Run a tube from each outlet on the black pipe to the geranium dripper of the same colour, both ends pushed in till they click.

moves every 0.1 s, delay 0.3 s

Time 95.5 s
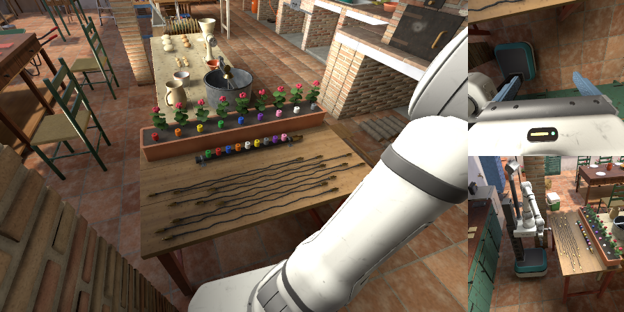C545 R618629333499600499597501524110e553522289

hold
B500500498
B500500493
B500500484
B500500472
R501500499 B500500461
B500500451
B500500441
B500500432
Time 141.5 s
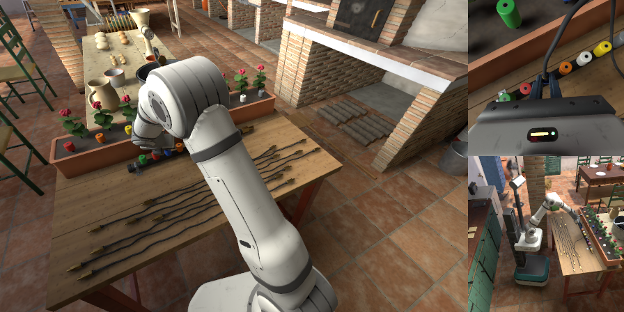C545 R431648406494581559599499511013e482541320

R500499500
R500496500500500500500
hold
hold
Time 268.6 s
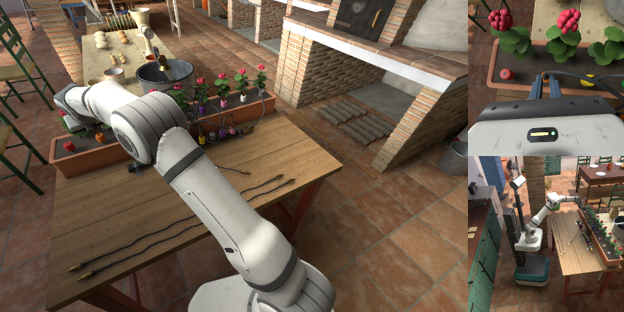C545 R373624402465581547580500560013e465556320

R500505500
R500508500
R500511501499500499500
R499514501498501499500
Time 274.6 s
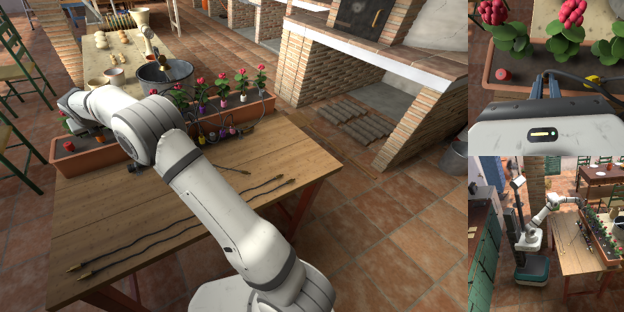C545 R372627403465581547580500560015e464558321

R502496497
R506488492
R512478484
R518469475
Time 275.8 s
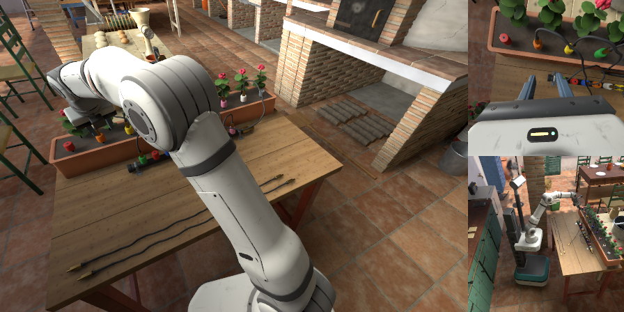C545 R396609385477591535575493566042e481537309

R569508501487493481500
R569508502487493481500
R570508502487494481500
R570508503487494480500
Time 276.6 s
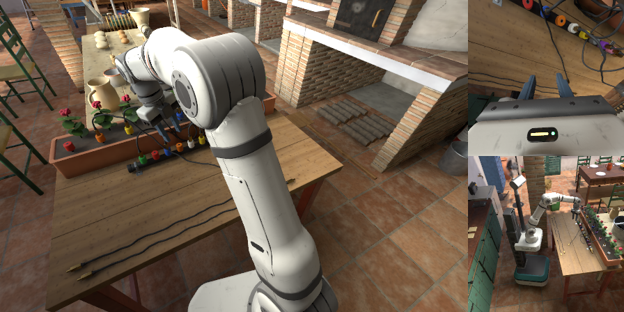C545 R454614383525597500554486583042e495532314

R567516503487493481500
R564521502488493481500
R555530502488493481500
R543542502488494482500
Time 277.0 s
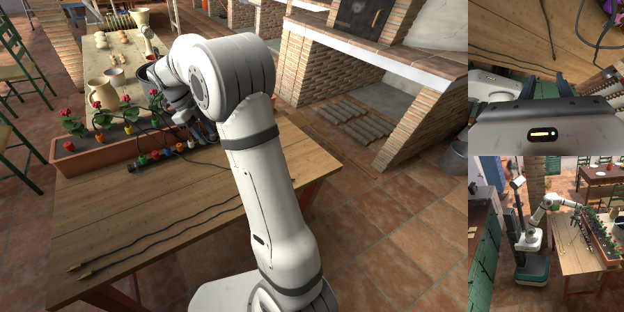C545 R483617384550585487541489590042e499534319

R527550502490495485500
R512552501493496490500
R503543500497498495500
R500532500499499498500
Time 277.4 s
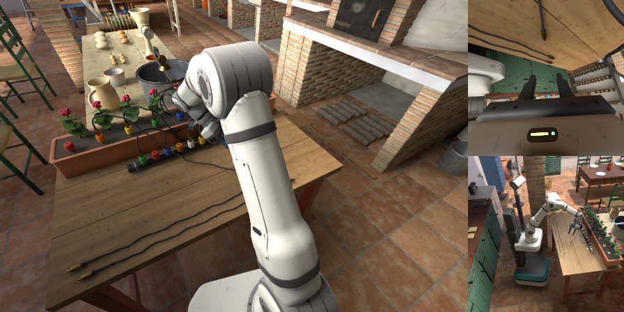C545 R505629385572566479531496595042e499540328

R500518500
R500508499
R500501500500500500500
hold
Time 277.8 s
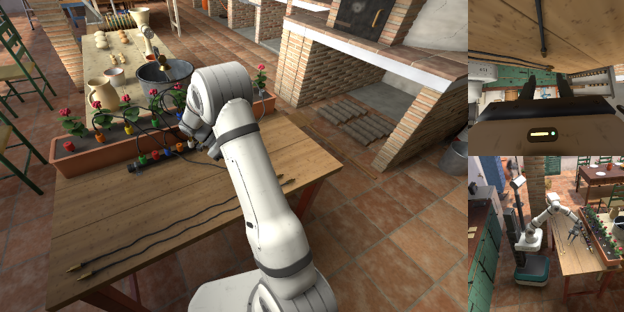C545 R509648385579557478527500596042e494550338

hold
hold
R502509499500500500485
R505518499500501500500
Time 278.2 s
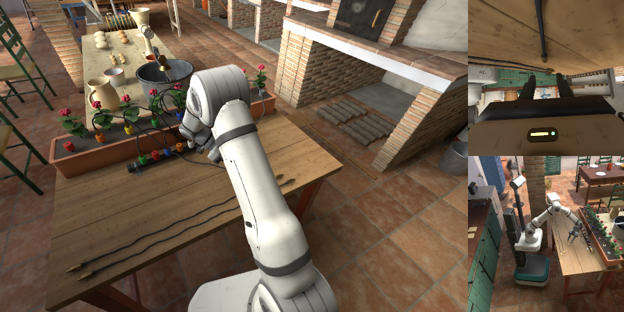C545 R509649385579557478527500596042e493552339

R506524499
R505523499500501501500
R503518499
R501511500500501500473
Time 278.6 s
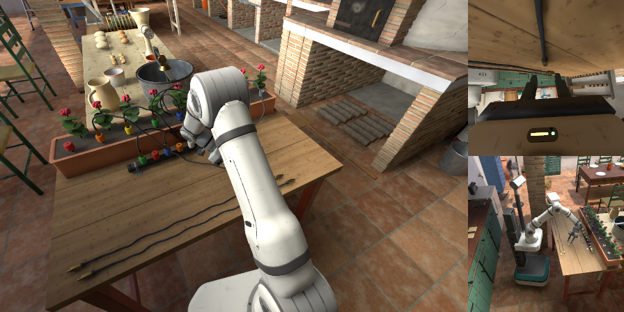C545 R509653385579557478527500596031e493553341

R500505500
hold
hold
R500500501
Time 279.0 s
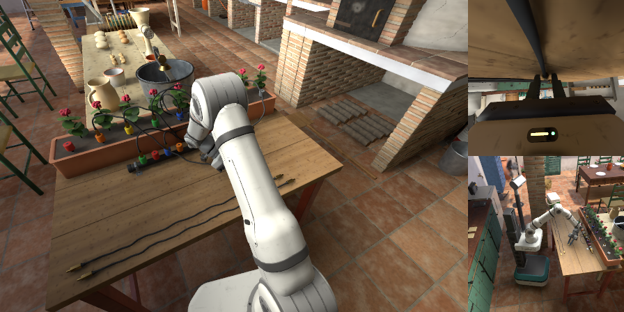C545 R511661385578557476529500596019e492558344

R500492501
R500480500501499502500
R500466499502499508500
R499458500503499515500
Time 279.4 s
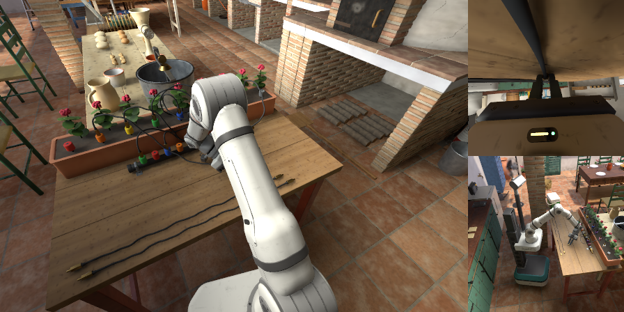C545 R511661385579557476529500596013e492558344

R494457503504499521500
R486459507505498524500
R476466512506498525500
R468474515506498525500
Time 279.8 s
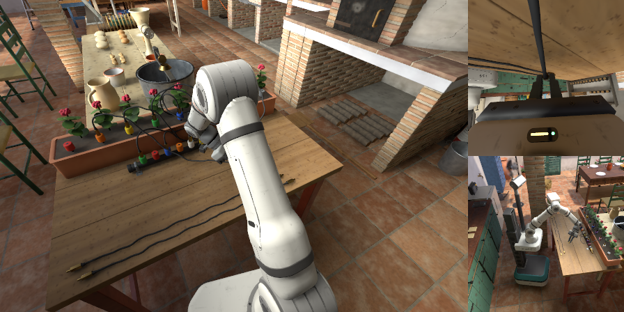C545 R511649385572566479528501596013e498547336

R463481517506498525500
R460485518506498525500
R459489519506498525500
R458492519505498525500
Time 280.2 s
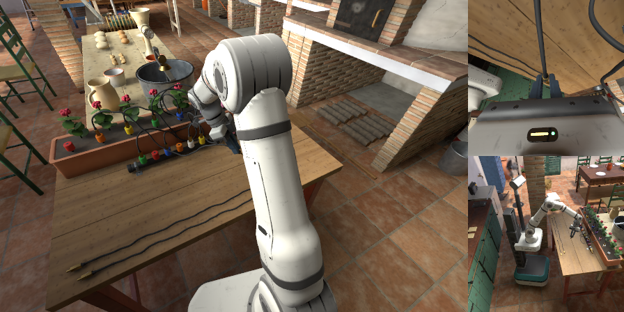C545 R501634389544589487524503597013e506534324

R458494519505498526500
R458496519506498526500
R457499519506498526500
R457502518506498526500
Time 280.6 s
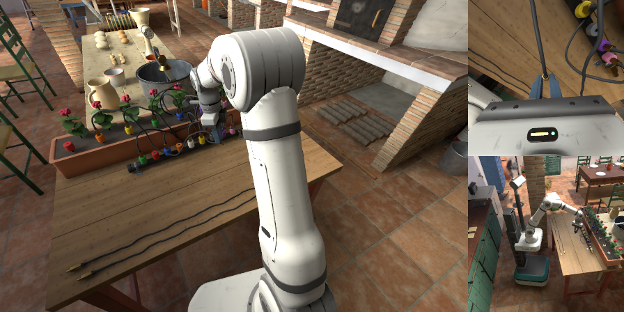C545 R484629397510599495520503598013e509532321

R457507516505498526500
R458512514505499525500
R459519513505499520500
R462524511504499515500
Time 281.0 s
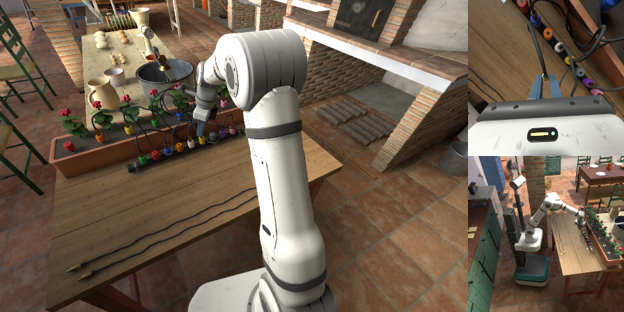C545 R466628405473596503516502599013e510533324

R470522507502499509500
R481517503
R491509500
hold
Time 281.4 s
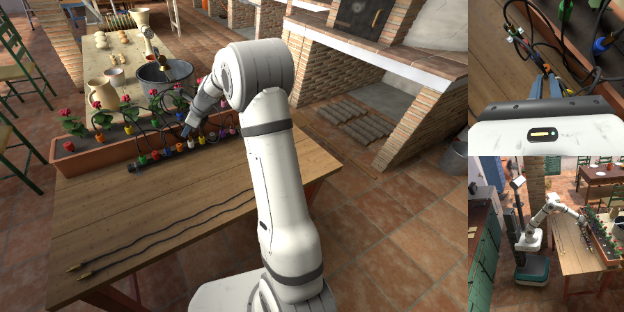C545 R449635410446584508514500599013e507539331

R499501499
hold
hold
hold
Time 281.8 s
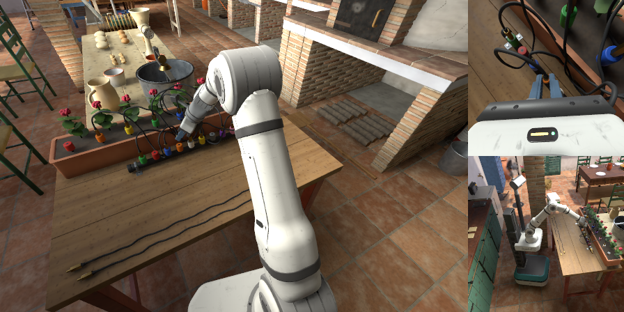C545 R444640411444582508514500599013e505542333

hold
R502505499500500502500
R503508498500501503500
R501508499
R498505500500500501500
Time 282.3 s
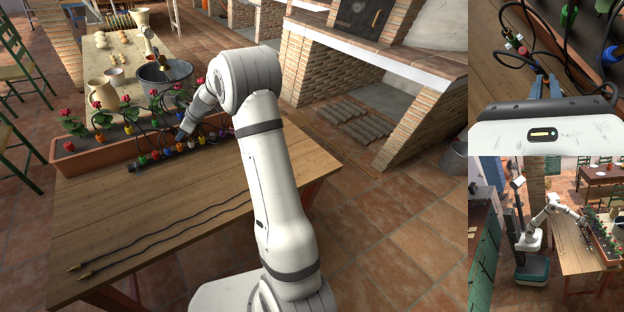C545 R443640411444582508514500599013e505542333

R496504500
R497503501
R497503500
R498504500
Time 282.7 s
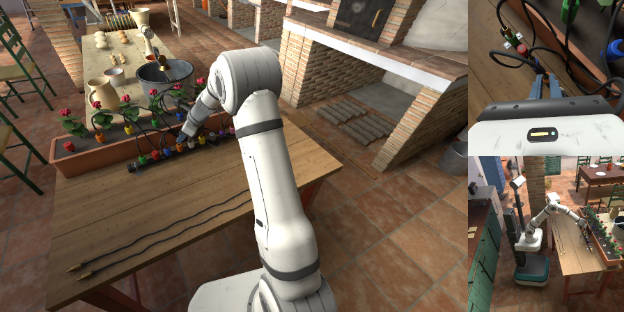C545 R444643411441581509514500599013e505542334

R499505500
R499508500500500499500
R499511500
R498514500499501498500
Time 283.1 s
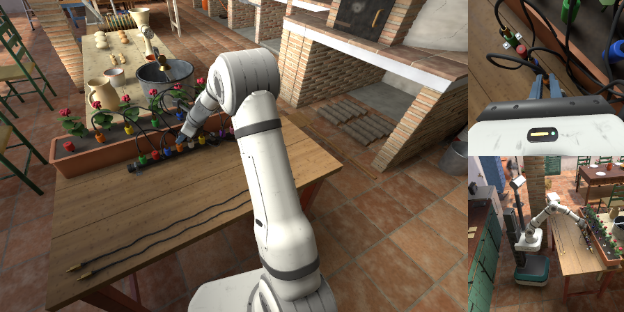C545 R443643411441580509514500599013e504543335

R498514500499506498500
R498516500499514498500
R498517500499523498500
R498517500498527498500
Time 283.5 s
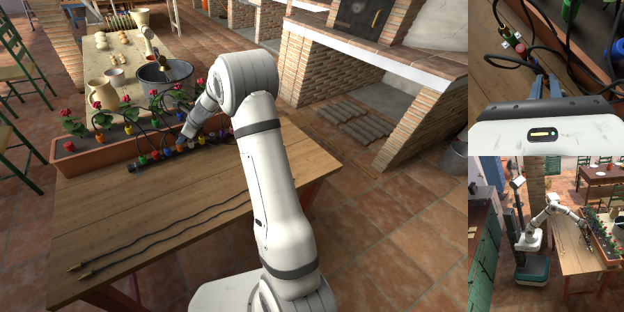C545 R443645411441580509515500599013e504544336

R499514500498521498500
R499514499498511498500
R499516500498496498500
R499517500498482498500
